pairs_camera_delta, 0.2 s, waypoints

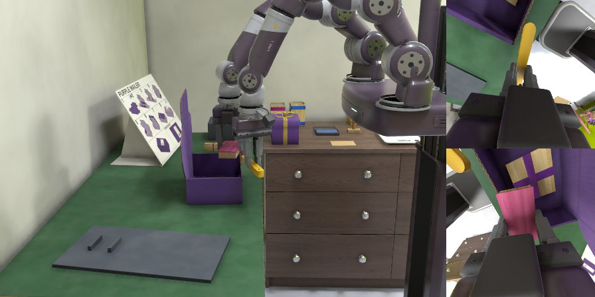R 23 -8 1521, 3 95 30, -98 -3 20, 54. L 80 34 1349, 4 96 29, 96 -11 24, 17. Base. Camera 561, -2 -96 -29

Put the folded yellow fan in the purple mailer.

R: position x=-37 y=+21 z=-20 rotation rx=-0.6 ry=-7.6 rz=-1.8 grip=-10 | L: position x=-50 y=+5 z=-8 rotation rx=+0.4 ry=+12.3 rz=+4.2 grip=-17 | base forward=+0 left=+0 turn_left=+0.0
